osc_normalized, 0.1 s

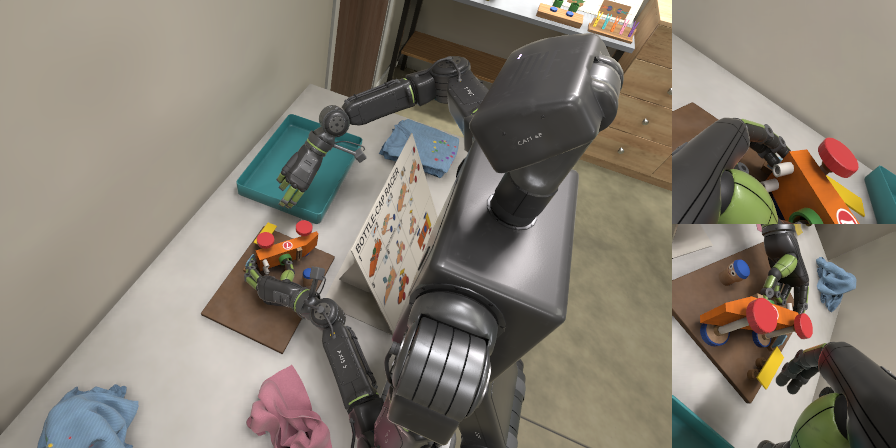R 461 -221 132, 40 0 -91, -9 100 -4, 55, tips 15 12 125, 24 82 125, 6 82 126, -10 40 66, -22 39 60. L 425 -43 65, 54 -76 -36, -81 -58 -1, 62, tips 14 -9 124, 24 -85 125, 6 -85 125, -10 -40 66, -22 -39 59. Base. Camera 132 454 963, 17 -60 -78, -91 -40 11

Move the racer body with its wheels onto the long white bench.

[0.000, 0.000, 0.000, 0.000, 0.000, 0.000, -0.14, 0.000, 0.000, 0.000, 0.000, 0.000, 0.000, 0.000, 0.000, 0.000, 0.000, 0.000, 0.000, 0.000, 0.000, 0.000, 0.000, 0.000, 0.000, 0.000, 0.000, 0.000, -0.06, 0.000, 0.000, 0.000, 0.000, 0.000, 0.000, 0.000, 0.000, 0.000, 0.000, 0.000, 0.000, 0.000, 0.000, 0.000, 0.000, 0.000, 0.000]
